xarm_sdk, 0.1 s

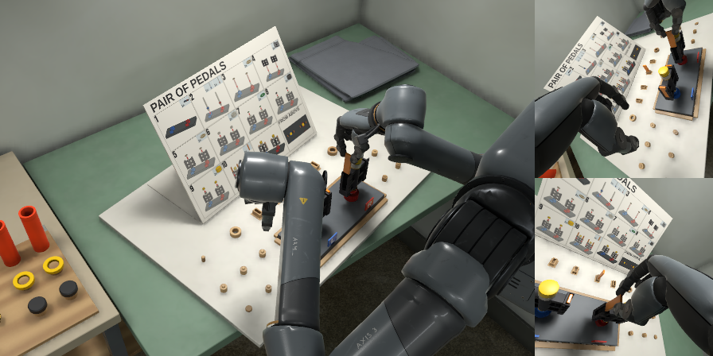R 443 -81 191, 3 -1 -100, 95 -31 3, 3, tips 17 32 123, 25 59 125, 6 45 63, -14 43 57. L 457 178 216, 0 0 -100, -73 68 0, 31, tips 16 -14 123, 26 -79 125, 6 -43 75, -13 -40 67. Base. Camera -33 740 1045, 46 -54 -71, -75 -66 0
right.set_servo_cartesian([442.7, -80.5, 190.9, 178.4, 0.3, 71.6])
right.set_gripper_position(28)
right.move_thumb(17.1, 32.4, 123.4)
right.move_index(24.6, 59.3, 124.6)
right.move_middle(5.6, 45.0, 62.9)
right.move_ring(-13.6, 43.0, 56.7)
left.set_servo_cartesian([456.9, 177.6, 216.0, -179.9, 0.2, -133.1])
left.set_gripper_position(273)
left.move_thumb(16.5, -13.8, 123.4)
left.move_index(26.4, -78.8, 124.9)
left.move_middle(5.6, -43.4, 75.1)
left.move_ring(-13.1, -40.2, 66.6)
base.move(0.0, 0.0, 0.0)

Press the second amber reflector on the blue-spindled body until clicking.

right.set_servo_cartesian([442.4, -81.6, 188.0, 178.4, 0.2, 71.7])
right.set_gripper_position(0)
right.move_thumb(19.1, 40.0, 121.3)
right.move_index(23.7, 52.3, 122.6)
right.move_middle(5.6, 45.0, 62.8)
right.move_ring(-13.4, 42.6, 56.7)
left.set_servo_cartesian([456.7, 177.6, 216.2, -179.9, 0.2, -133.1])
left.move_thumb(16.5, -13.7, 123.4)
left.move_index(26.1, -78.9, 124.9)
left.move_middle(5.6, -43.4, 75.2)
left.move_ring(-13.2, -40.4, 66.0)
